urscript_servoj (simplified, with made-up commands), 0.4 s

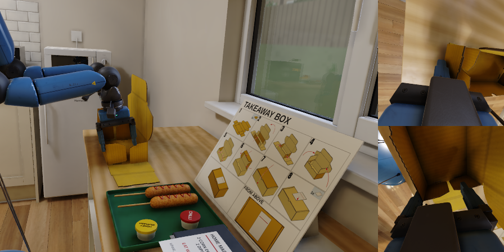R joints -15 12 89 -2 -92 -76, 525 -109 73, 15 -1 -99, 99 0 15, 94. L joints 9 10 87 15 -82 -6, 559 236 68, 30 -21 -93, 3 -97 23, 0. Torso joints 757. Base. Camera 373 -1097 417, 37 89 -26, 93 -36 7
right: servoj([-0.2531, 0.2024, 1.5448, -0.0423, -1.6045, -1.3180])
right: rq_move(0)
left: servoj([0.1603, 0.1783, 1.5205, 0.2608, -1.4300, -0.0994])
left: rq_move(255)
set_torso([0.757])
set_base([0.000, 0.000, 0.0000])

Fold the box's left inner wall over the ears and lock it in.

right: servoj([-0.2454, 0.2282, 1.4784, -0.0253, -1.6118, -1.3253])
left: servoj([-0.0344, 0.1546, 1.6481, -0.0217, -1.4589, 0.0646])
set_base([0.000, 0.000, -0.0002])
